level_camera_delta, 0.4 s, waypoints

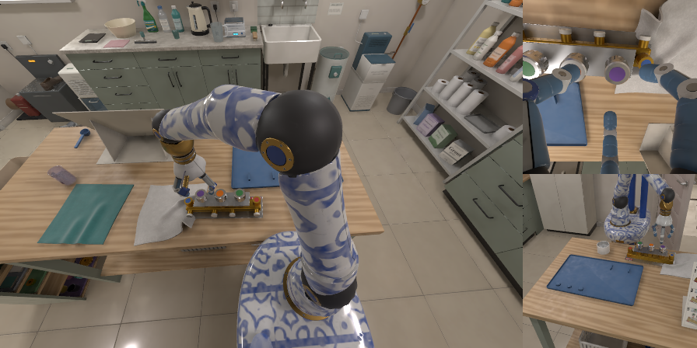R -206 530 333, -1 100 0, -91 -1 42, 73, tips 0 -45 146, 39 22 147, -38 23 147. Base. Head -4 54. Camera 1588, 0 81 59, 100 0 0

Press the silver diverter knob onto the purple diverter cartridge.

R539479469499501499502t500499500i502501500m498501500 B500500500
